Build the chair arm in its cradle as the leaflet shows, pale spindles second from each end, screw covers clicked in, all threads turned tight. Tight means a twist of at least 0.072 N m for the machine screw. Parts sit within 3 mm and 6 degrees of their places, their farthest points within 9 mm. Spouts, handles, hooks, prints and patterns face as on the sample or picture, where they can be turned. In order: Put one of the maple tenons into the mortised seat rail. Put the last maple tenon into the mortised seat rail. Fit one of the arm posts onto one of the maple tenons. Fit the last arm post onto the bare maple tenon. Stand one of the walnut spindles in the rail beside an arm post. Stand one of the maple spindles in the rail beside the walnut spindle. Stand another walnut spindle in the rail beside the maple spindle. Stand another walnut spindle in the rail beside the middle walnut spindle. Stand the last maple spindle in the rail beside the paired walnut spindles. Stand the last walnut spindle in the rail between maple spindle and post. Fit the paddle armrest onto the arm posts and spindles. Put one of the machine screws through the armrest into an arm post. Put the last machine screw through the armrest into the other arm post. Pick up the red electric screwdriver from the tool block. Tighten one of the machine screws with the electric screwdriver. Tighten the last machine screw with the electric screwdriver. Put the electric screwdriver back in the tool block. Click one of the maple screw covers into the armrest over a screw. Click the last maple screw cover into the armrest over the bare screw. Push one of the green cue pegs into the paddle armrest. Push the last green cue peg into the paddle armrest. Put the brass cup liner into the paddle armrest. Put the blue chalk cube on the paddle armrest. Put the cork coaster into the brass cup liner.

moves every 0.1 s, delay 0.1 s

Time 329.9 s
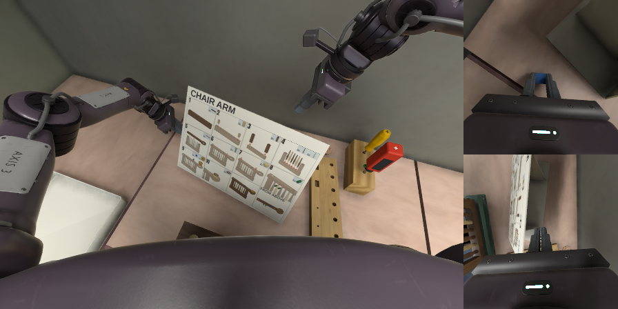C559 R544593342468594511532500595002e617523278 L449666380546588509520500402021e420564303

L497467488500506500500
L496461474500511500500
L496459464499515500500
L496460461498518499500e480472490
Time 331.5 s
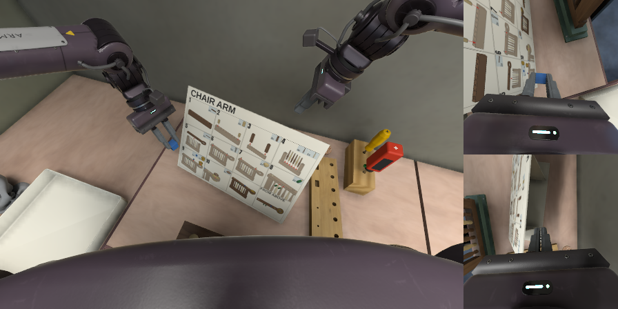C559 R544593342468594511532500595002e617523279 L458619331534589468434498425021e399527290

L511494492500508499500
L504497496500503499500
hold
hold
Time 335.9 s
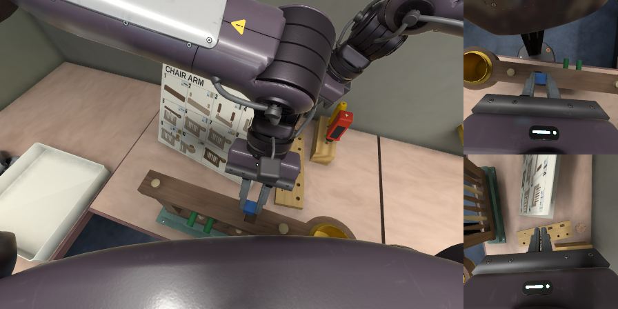C559 R543594342468594511532500595002e616523279 L510594277485588456405500531021e447507298

hold
L498499499500500500500
L499499498
hold
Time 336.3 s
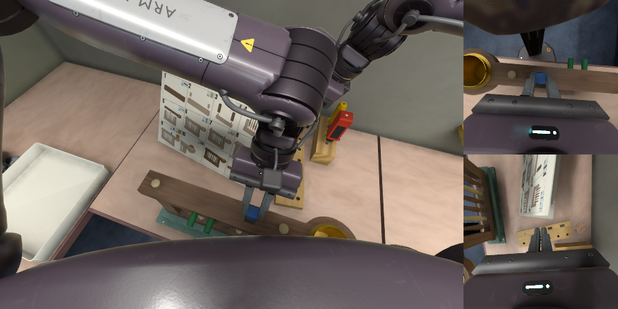C559 R543594342468594511532500595002e616523279 L511597275485588456405500532021e449509299

hold
hold
hold
hold
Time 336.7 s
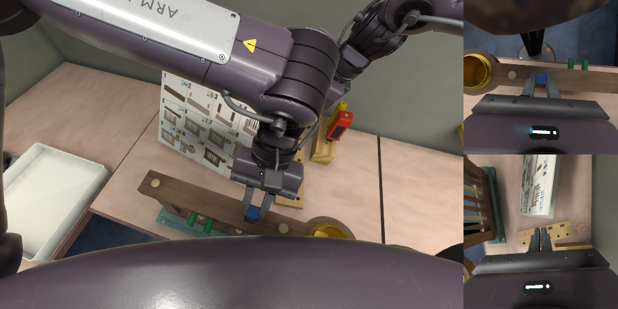C559 R543594342468594511532500595002e616523279 L511597275485588456405500533021e449509299

hold
hold
L498499499
hold
hold
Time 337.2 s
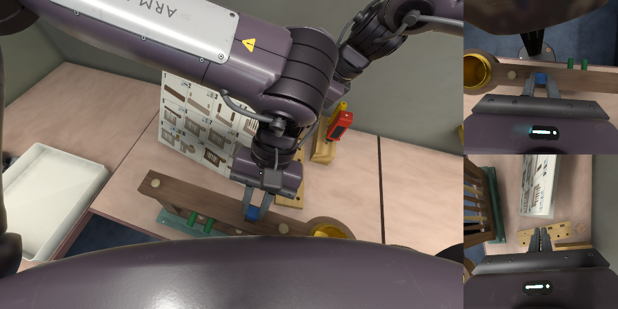C559 R543594342468594511532500595002e616523279 L511597276485588456405500532021e449508299

L499500498
hold
L499504498
L498512498
L497516497
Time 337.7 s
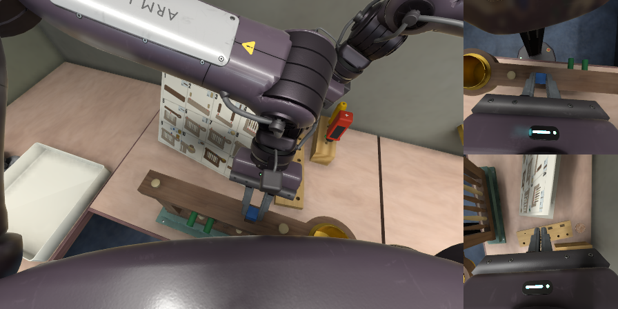C559 R543594342468594511532500595002e616523279 L511599275485588456405500533021e449509299

L498514498
L499509499
hold
hold
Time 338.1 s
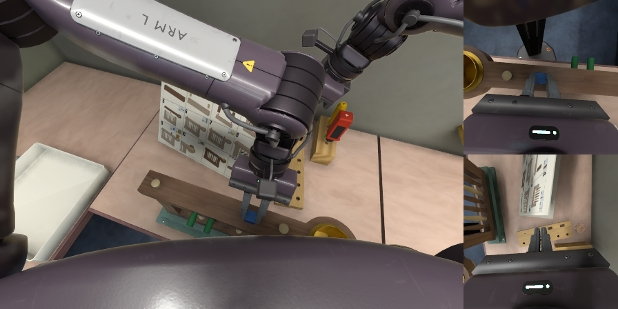C559 R543594342468594511532500595002e616523279 L511604275484588456405500533021e450512301

R499499498500500500540 L499500498500500500515
R499499499500500500540
R499499499500500500540
R499499499500500500540
R499499498500500500540
R499499498500500500540
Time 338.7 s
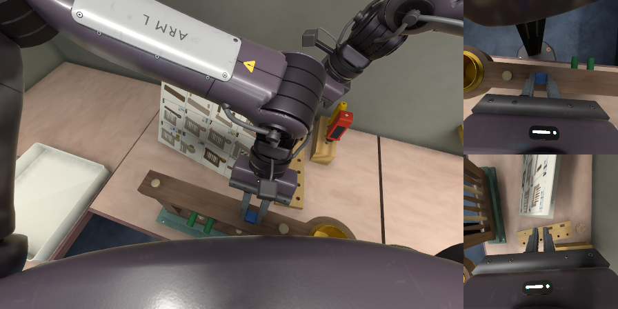C559 R543594342467594510532501595016e616523279 L511604275484588456405500533029e450512301

R499499499500500500540
R499499499501500500540
R499499499501500500540
R499499499500500500540
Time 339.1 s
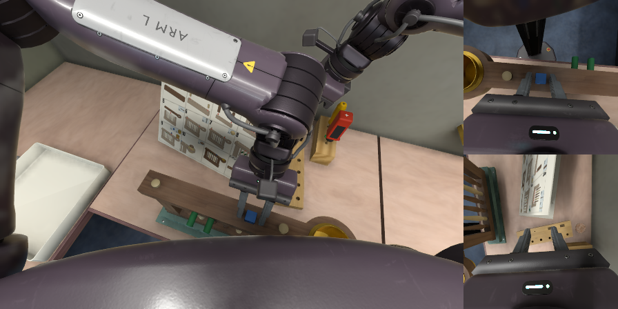C559 R543594342467594511532500595042e616523279 L511604275484588456405500533036e450512301

R499499499500500500529
hold
hold
hold
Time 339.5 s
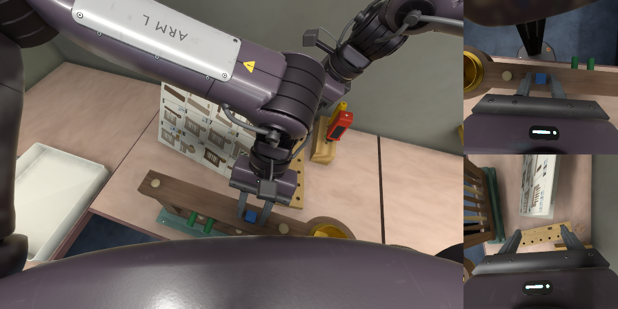C559 R543594342467594511532500595082e616523279 L511604275484588456405500533036e450512301

R499501499500501499500 L498497499
R502507503500504499500 L498486501
R506514508500509500500 L495475502501500499500
R510521513500513500500 L479475502505500498500e472480488
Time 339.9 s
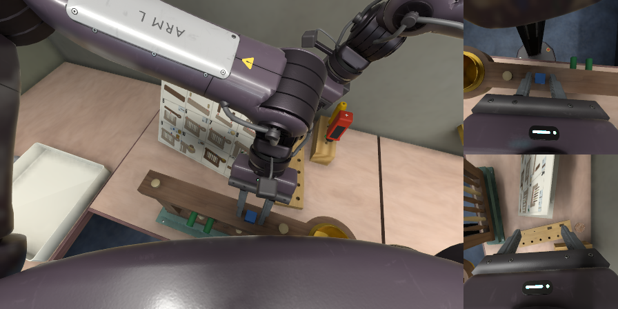C559 R544595343468594512535500594084e616524279 L511602275484588455405500533036e449511300

R512526517500516500500 L462481500508500497500
R512528518500517499500 L460490500508500497500
R511528519500517499500 L468497499507500497500
R512529520500518499500e494508512 L483500499
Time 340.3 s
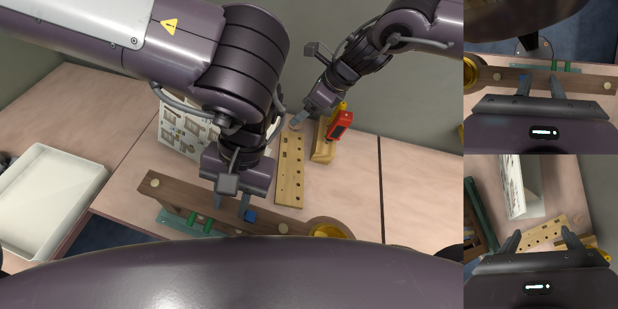C559 R549606350472594518555500583084e616528281 L498593276488593464405500532036e432504295

R513529521500518500500e492506513
R513529521500517500500
R512528520500517500500
R510527520500517499500
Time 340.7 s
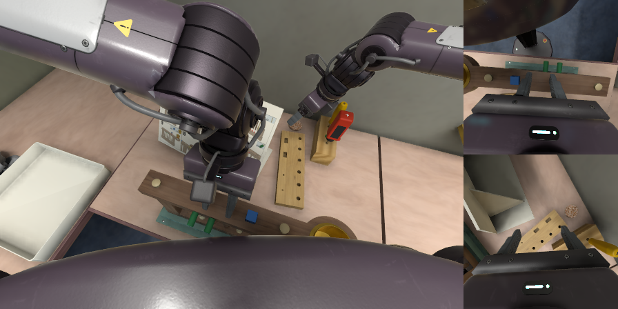C559 R555619360478595524575501566084e614531286 L494593276490594467405501532036e428504293

R509527520501517499500
R509527520501517499500
R510527520500517500500
R511528520500518500500
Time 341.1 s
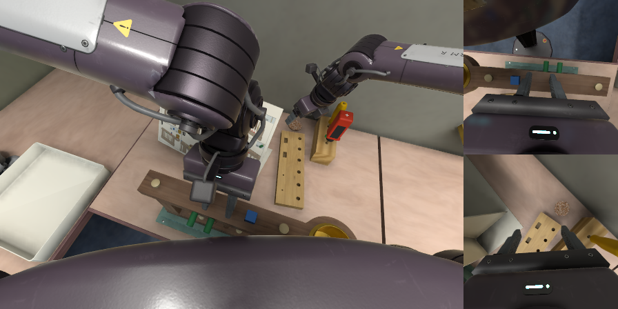C559 R560632370486595529590500544084e609537293 L494593276489594467405501532036e428504293

R511528520500518500500e481513518
R511527519500517500500
R511527519500517499500
R510527519500517499500
